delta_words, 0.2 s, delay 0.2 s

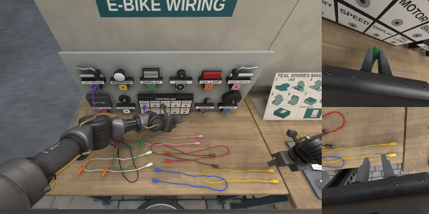R 489 641 198, -1 99 10, 99 0 10, 28. L 85 733 494, 29 73 62, 93 -37 0, 14. Base. Head 0 52. Camera 1595, 0 78 62, 100 0 0

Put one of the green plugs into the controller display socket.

R left 1 L down 11 away 20 tipaway 1 ccw 1 close 14
